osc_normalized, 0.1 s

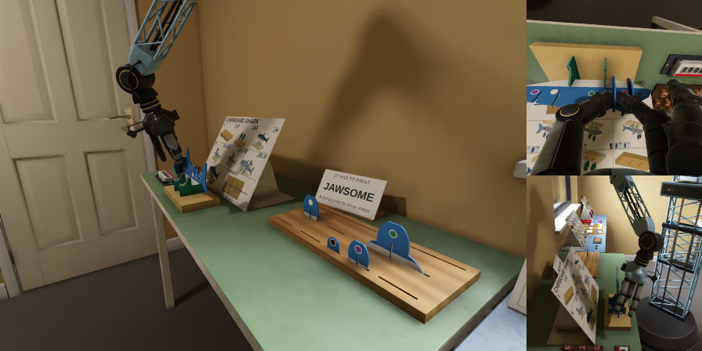R 729 47 134, 28 -22 -93, 75 66 7, 1, tips 0 -12 176, 30 95 176, 0 12 178, -30 95 176. Camera -100 -380 298, 96 15 -25, 15 -99 -2

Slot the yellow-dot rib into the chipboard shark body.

[0.000, -0.001, 0.017, 0.000, 0.000, 0.000, 0.87, 0.000, -0.031, 0.005, 0.000, 0.043, -0.018, 0.000, 0.026, 0.005, 0.000, 0.046, -0.020]
